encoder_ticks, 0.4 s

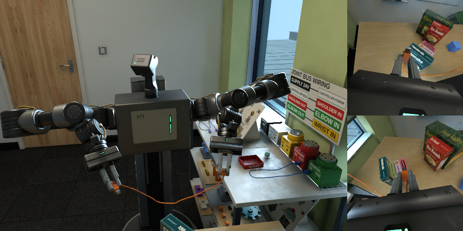R joints 113 46 -86 126 -67 -21 -34, 581 -181 1089, 74 35 -57, 42 -91 0, 16. L joints 128 44 -108 126 -52 -20 -33, 583 177 1088, 74 -35 -57, -42 -91 0, 16. Torso joints 626. Base. Camera 1293 -116 1601, -91 16 -38, 19 98 -2
3338,2568,1074,3480,1285,1814,1656,16,3500,2548,824,3481,1460,1823,1670,16,626,0,0,2048

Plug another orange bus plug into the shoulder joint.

3338,2563,1073,3479,1284,1812,1658,0,3501,2551,824,3482,1460,1825,1668,0,626,0,0,2158
